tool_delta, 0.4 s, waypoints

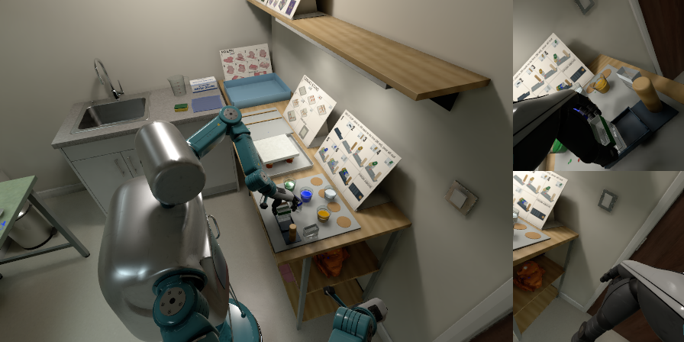R 244 805 285, -8 96 26, 96 0 29, 71, tips 15 -12 123, 16 105 124, 6 43 74. L 63 858 709, 0 100 0, -96 0 -27, 63, tips 15 -7 124, 21 -86 125, 4 -85 125. Base. Camera 1832, -4 66 75, 100 6 0

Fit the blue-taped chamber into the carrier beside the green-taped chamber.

R500500500500500500499t500500500i500499500m500500500 L497495453500500510499t499500500i500500500m500499500 B500500500
